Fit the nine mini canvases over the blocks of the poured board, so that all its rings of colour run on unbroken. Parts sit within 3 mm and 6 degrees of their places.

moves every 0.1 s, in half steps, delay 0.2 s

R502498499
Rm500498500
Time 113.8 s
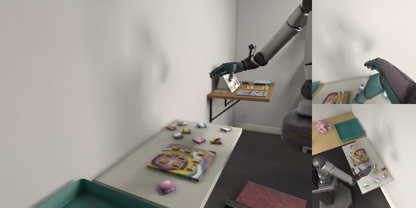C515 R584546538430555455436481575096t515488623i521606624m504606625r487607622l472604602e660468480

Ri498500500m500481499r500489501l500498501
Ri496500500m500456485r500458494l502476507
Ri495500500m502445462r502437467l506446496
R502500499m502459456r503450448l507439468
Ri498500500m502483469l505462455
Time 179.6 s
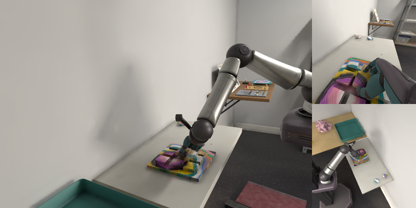C515 R523617472452583529551500586029t515516624i515576625m506545563r490543555l478542551e583516474

R501512502
R500518500
R500518500
R502518499
R503516500
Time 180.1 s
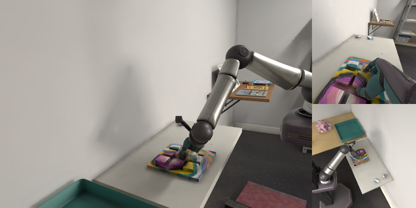C515 R523620472452583529552500586029t515516624i515576625m506545563r490543555l478542551e582518474

R503512500
R503508500
R503504500
hold
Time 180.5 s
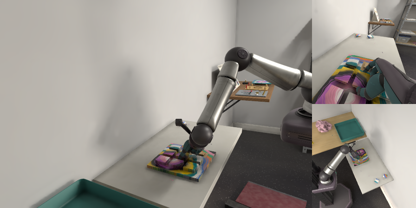C515 R523622472452583529551500586030t515516624i515575625m506545563r490543555l478542551e582519474

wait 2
R503500500t500508499i501493499
Rt500501500i500499500
Rt500498500i500502500
Rt500496500i500504500
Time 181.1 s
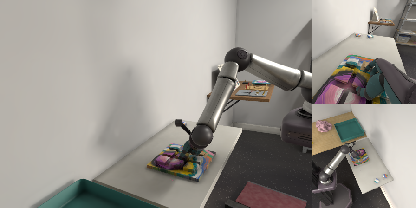C515 R523623472452583529552500586030t515515624i515576625m506545563r490543555l478542551e581520473

R503488500
R501476502
R504466509502502503500i500502500m500500501
R506466523506504508500t500501500m500499505r500499502l500499501
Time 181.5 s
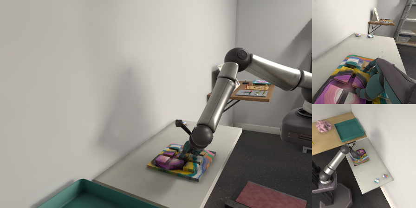C515 R523622472452583529552500586036t515511624i515580625m506545563r490543555l478542551e582519474

R511472546512510516500m500499506r500498506l501498505
R514476571516514523500m500500506r500498505l500498504
R517484600520522528500t500501500m500500506r500498507l501498506
R519490624521526529500m500499505
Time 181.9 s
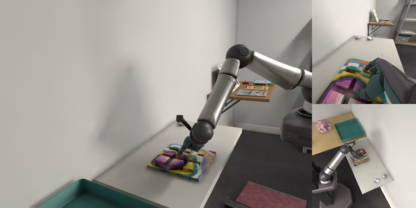C515 R524617477449579533554500584036t515512624i515581625m506544568r490541559l478540554e584515475

R520496643519530523500m500499504r500500504l501500504
R521498657516532518500r500500502l500500502
R521498664510534510500
R520498667506536505500
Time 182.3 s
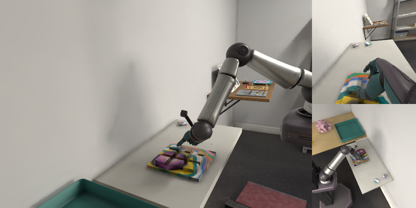C515 R526615501444566551567500574035t515513624i515581625m506543574r490540565l479539559e584516480

R520498667502536503500
R520498667502534503500
R522498669502534503500
R520498667503534500500
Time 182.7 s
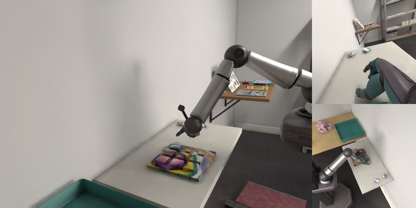C515 R529615528454563563581500559035t515513624i515581625m506543574r490540566l478539559e586518491

R520498667500534500500
R520498667496534498500
R520498663490534497500
R519500655484532494500
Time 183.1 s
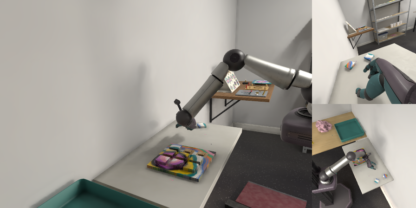C515 R532615552465562570589500545035t515513624i515581625m506543574r490540566l478539559e588525502

R517506635481528494500
R514512613481522494500
R510516584483516497500
R508518556486510498500
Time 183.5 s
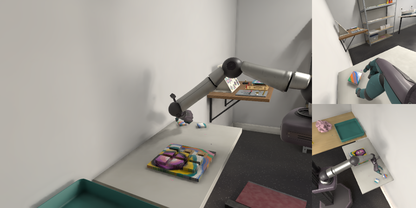C515 R535616577480569569596500528035t515513624i515581625m506543574r490540566l478539559e590537512

R506516533
R506512515
hold
hold
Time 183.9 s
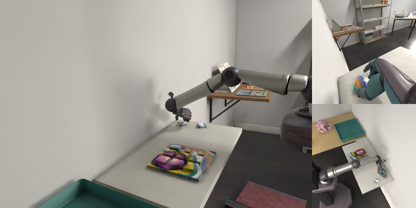C515 R536620586485574565597500522035t515513624i515581625m506543574r490540566l478539559e590545514

hold
R502498499
hold
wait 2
R502508499t500497500i500503500
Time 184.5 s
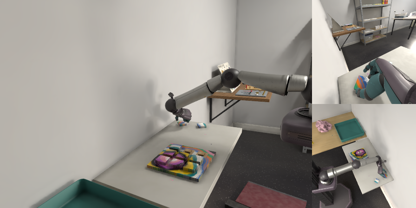C515 R536620587485574565597500522035t515513624i515581625m506543574r490540566l478539559e590545514

R500518500
R500528500
R501530502i500501500
R503526500
R503516500
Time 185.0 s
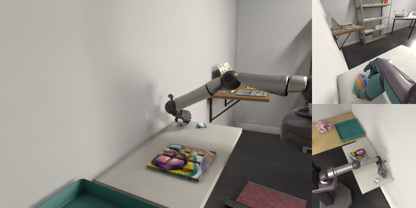C515 R536624587485574565597500522039t515510624i515584625m506543574r490540566l478539559e590549514

R503508500
hold
hold
hold
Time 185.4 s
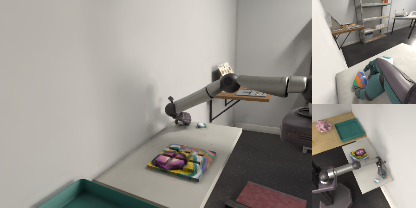C515 R536626587485574565597500522039t515510624i515584625m506543574r490540566l478539559e589551514

hold
R503500500t500505500i500495500
hold
Rt500505500i500495500
Rt500504500i500495500
Rt500503500i500495500
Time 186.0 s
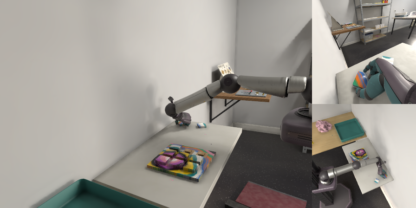C515 R536627587485574565597500522032t515514624i515579625m506543574r490540566l478539559e589552514

R503496498t500499500i500499500
R504484499t500505499i501495499m500500499r500500499
R503468498t500511499i501489499m500500497r500500497l501500497
R504454495504494502500t501515498i502486498
R505450487508488501500i501487498m500500497r500500497
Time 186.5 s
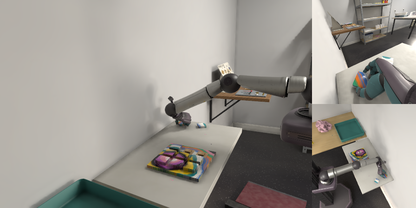C515 R536624587485574565597500522029t515516624i515576625m506544572r490540564l479539558e590550514

R507454475512474504500t501516498i501485497m500500497r500500497l501501497
R509462461516462506500m500500497
R513474446520444508500m500500497r500500497l500501498
R517482434520432511500m500500497r500500497l500500498
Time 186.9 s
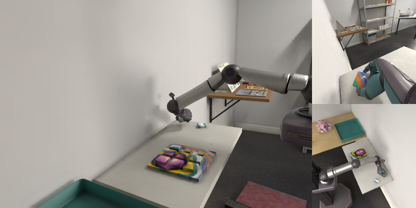C515 R536618584476570567594500534029t515516624i515576625m506544569r490540561l479540555e592535514

R521492426515420511500
R522498421509414509500m500500497r500501498l500501498
R523502418502410503500
R521504416499410498500
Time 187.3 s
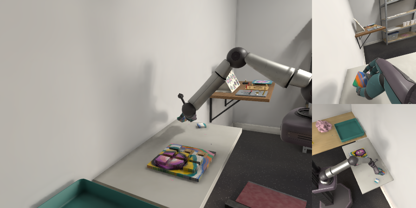C515 R537615571442560555568499573029t515516624i514576625m506544565r491540558l479540552e597516510

R520502417498408497500m500501498r499501499l500501499
R517502420498408497500
R514500419498408497500
R511500419498408497500r500501499
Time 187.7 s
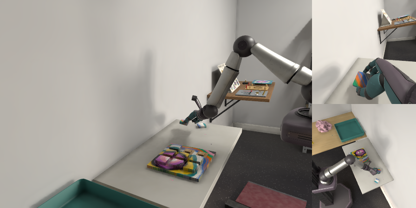C515 R539615557424562519524499597029t515516624i514576625m506545563r490541557l478542551e605506511

R508498418499406498500
R507498419500406500500
R506498422500406500500
R504498423500406500500
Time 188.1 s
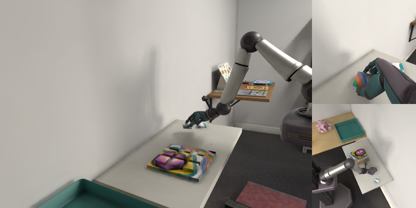C515 R540616544424563484480500598029t515516624i514576625m506545563r490542556l478542551e617504520

R503496429502412499500e603540584
R501494436503420500500e591546573
R500494441504424502500e548536544
R497494441502424503500e495520511
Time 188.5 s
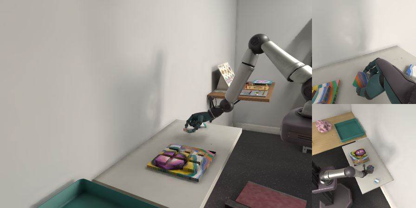C515 R541616528444564447432501573029t515516624i514576625m506545563r490542556l478542551e633508533

R496496436503422500500e454508486
R497498423502416499500
R500500417502410499500
R500500414502408499500
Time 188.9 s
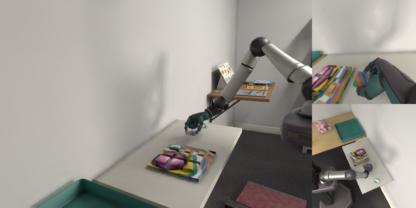C515 R541615519467564431410499543029t515516624i514576625m506545563r490542556l478542551e630510533

R501502411502406499500
R501500411502408499500
R501500408502408499500e412544459
R501498408503408500500e415544453
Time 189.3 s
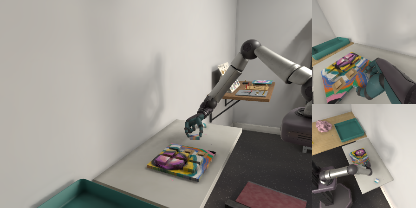C515 R542616503510565425401500486029t515516624i514576625m506545563r490542556l478542551e615514527

R500498407506408501500e416544447
R500498410508412504500e417536434
R500500414510418507500e417524417
R503502424511428509500e421514406
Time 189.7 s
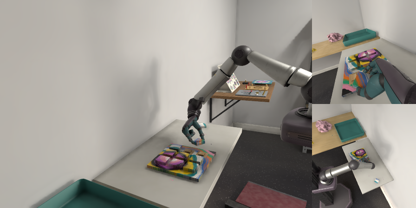C515 R543615490541567438417500444029t515516624i514576625m506545563r490542556l478542551e602520518

R504502436510440510500e438506412
R505504455507456510500e457504432
R504504470506470508500e472504454
R504504485e482502468
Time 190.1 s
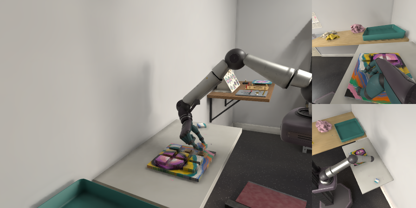C515 R544616480556573460442500418029t515516624i514576625m506545563r490542556l478542551e591522505

Re487502478
hold
R502500499
hold
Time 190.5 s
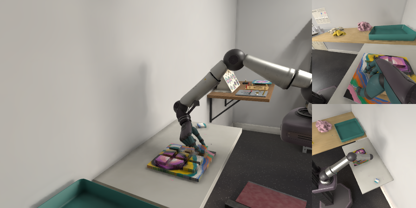C515 R544617478557574466448501415029t515516624i514576625m506545563r490542556l478542551e588522500

hold
hold
R503506500
R504514499500498500500
R504518499
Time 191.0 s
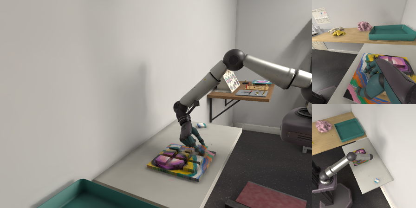C515 R544618478557574466448501415029t515516624i514576625m506545563r490542556l478542551e588522500

R503520498
R502518499
R503516500
R503512500
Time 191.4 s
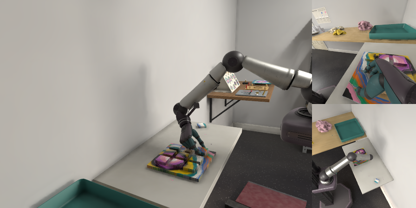C515 R544621478558574466449501414029t515516624i514576625m506545563r490542556l478542551e587524500

R503510500
hold
hold
hold
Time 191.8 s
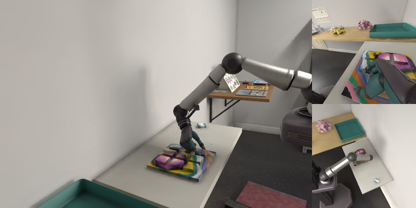C515 R544623478558574466449501414029t515516624i514575625m506545563r490542556l478542551e587526500

Rt500512498i502489498r500501500
R503502500t500504500i501496500
Rt500499500i500501500r500499500
R503500500t500497500i499503500r500499500
R503488500t500496500i500504500
R503476500i500503500
R504466509500504500500t500499500
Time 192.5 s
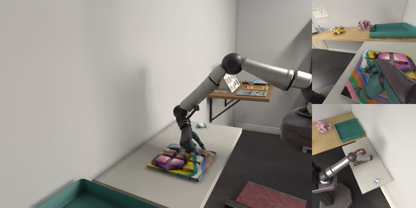C515 R544623478558574466449501414034t516513624i515578625m506545563r490542556l478542551e587526500

R509466523498506497500i500501500m500499504r500500503l500499503
R513468550495514493500t500501500m500498507r500499504
R518474573494520492500m500499509r500499507l501498506
R524482603493530490500e533510565
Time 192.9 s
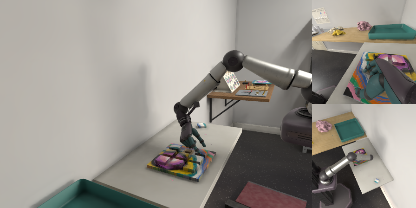C515 R545617482558573463445501417035t516512624i515580625m506543568r490541560l478541554e588523501

R531490627490536490500t499501500m500501504r500499504l500500503
R536496648490542490500r500500502l500500502
R539498659490546493500m500500502r500500502
R542498664494548495500m500500501
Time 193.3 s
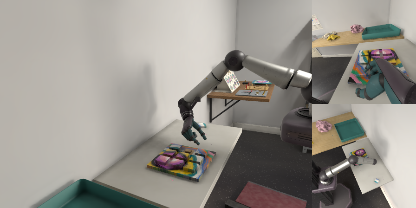C515 R549616502552567448429500429034t515513625i515580625m506544573r490540565l478540558e595525512

R544498665496548498500l500500501e565532584
R545498667499548498500e569536583
R545498667499548498500
R544500665501548502500
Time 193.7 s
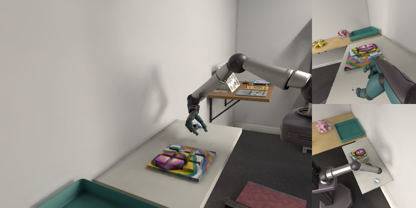C515 R555615529537565434413500451034t515513625i515580625m506544574r490540566l478539559e604529526

R544498662507548503500
R542500656516546506500
R540502646526544506500
R535506625532538507500
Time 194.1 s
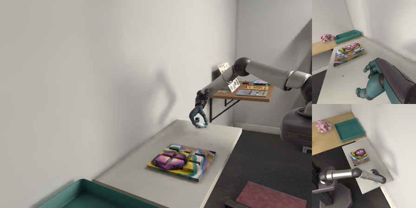C515 R560616552520567429404500473034t515513625i515580625m506544574r490540566l478540559e615535536

R530510604533532506500e540484518
R523516574530524504500
R516518550524516503500
R509516526
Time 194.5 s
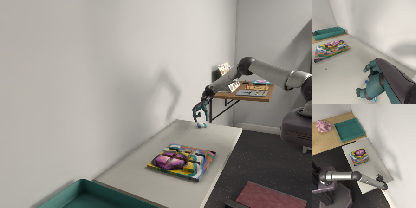C515 R565618571505579439400500492034t515513625i515580625m506544574r490540566l478540559e622533539

R503512510508504501500
hold
R502502499
hold
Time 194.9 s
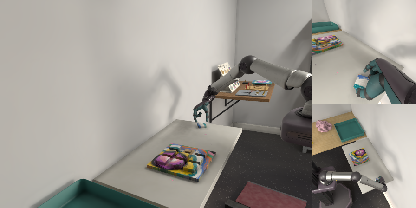C515 R565620575502583444400500496034t515513625i515580625m506544574r490540566l478540559e623533540

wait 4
R500498497
R499498496
hold
hold
hold
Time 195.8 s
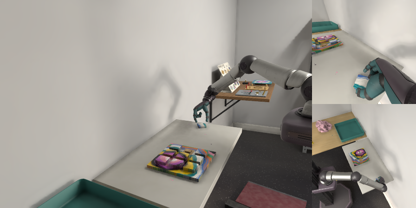C515 R565620575502583444400500496034t515513625i515580625m506544574r490540566l478540559e623532539

hold
R502508499t500497500i500504500
R502518499
R500528500t500497500
R500530500
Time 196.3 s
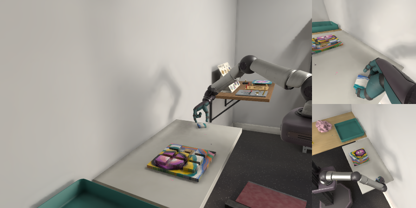C515 R565621574502583444400500496038t515511625i515583625m506544574r490540566l478540559e623533540

R502526499
R502518499
hold
hold
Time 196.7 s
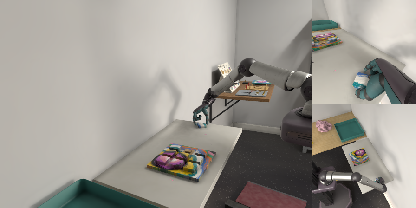C515 R565626575502583444400500496039t515510625i515584625m506544574r490540566l478540559e622537540

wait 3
R502500499t500505500i500495500
hold
R502502499t500505500i500495500
Rt500504500i500495500
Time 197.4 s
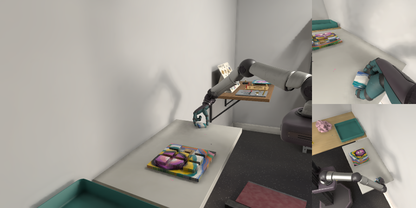C515 R565627575502583444400500496036t515512625i515582625m506544574r490540566l478540559e622537540

Ri500495500
R500496497t500499500i500499500
R500482497t501505499i501495499m500500499
R500466497499500498500t501511499i501490499m500500497r500500497l501500498
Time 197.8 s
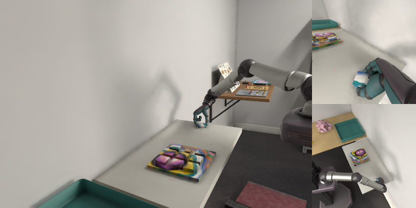C515 R565627575502583444400500496031t515514625i515577625m506544574r490540566l478540559e622538540

R499454491494504499500t501515498i501487498
R496452481490512500500i501487498m500500497r500500497l501500497
R491456463481526501500t501515498i502485498m500500497r500500497
R483462446475540503500m500500497l500500498e518430484
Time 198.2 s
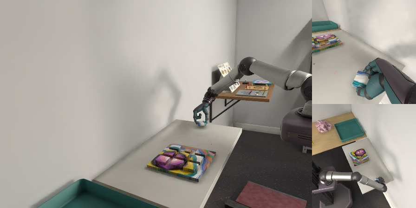C515 R565621574501582442400500498029t515516624i515576625m506544571r490540563l479540557e622533539

R476474421472556505500m500500497r500500497l500500498e525414480
R471484403471568508500i501485497m500500497r500500497l500500498e533404474
R467490384474580509500
R465496375481586508500m500500497r500501497l500501498
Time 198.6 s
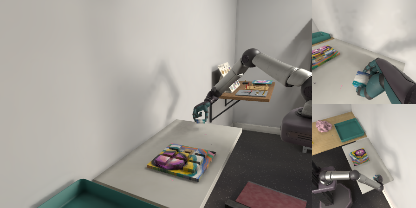C515 R559616560478571433405499531029t515516624i515576625m506544567r490540559l479540554e626520536

R470500382488578504500e549426475
R476502394493566500500
R481502408496558498500m500501498r499501499l500501498
R480500413499554498500e486470470
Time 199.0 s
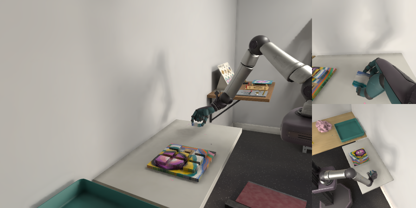C515 R553615545451565443424499565029t515516625i515576625m506544564r491541557l479541552e633506532

R480502416499552498500e456474458
R478502417499552498500r500502499e427476442
R477502419499554498500
R474502415502558499500
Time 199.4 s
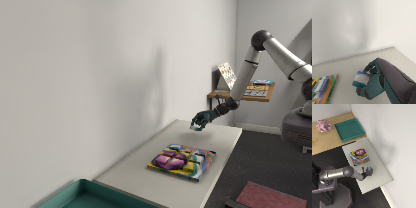C515 R548615530435565461449500586029t515516625i515576625m506545563r490543556l478541551e628502526

R474500411502564499500
R471500408502566499500
R471498403502568496500
R467498401503568493500
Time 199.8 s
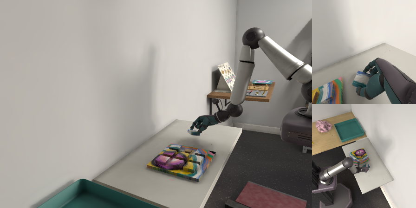C515 R543615516426565485480500598029t515516625i515576625m506545563r490543556l478541551e611499510

R464498398501570487500e427518400
R460500391499574481500e435532419
R461502390494574475500e441538427
R463504396489568471500e445540429
